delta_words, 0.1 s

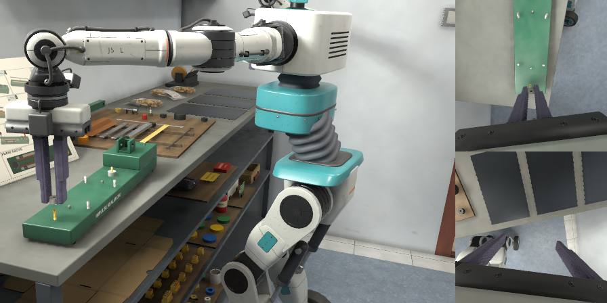R 151 230 1901, 0 100 0, 61 0 80, 128. L -293 343 769, 0 100 0, 100 0 -3, 16. Base. Camera 428, 2 30 95, 100 -5 0

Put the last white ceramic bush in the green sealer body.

L left 1 down 3 tipaway 0 close 16 B500500500
